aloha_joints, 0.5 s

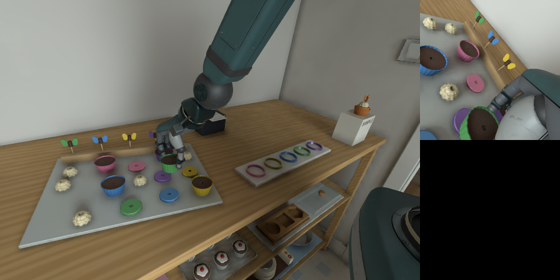R joints 15 27 125 -9 0, 546 -118 904, 1 0 -100, 96 -27 0, 30, tips 15 14 124, 15 74 125, 6 44 64. Torso joints 636. Base. Camera 268 265 1213, 36 -81 -47, -90 -44 7
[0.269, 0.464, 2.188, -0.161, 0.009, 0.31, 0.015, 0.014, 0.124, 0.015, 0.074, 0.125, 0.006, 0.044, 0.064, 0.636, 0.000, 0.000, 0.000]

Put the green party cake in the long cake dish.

[0.528, 0.394, 2.319, -0.214, 0.003, 0.15, 0.016, 0.021, 0.124, 0.016, 0.067, 0.125, 0.006, 0.045, 0.064, 0.636, 0.000, 0.000, 0.000]
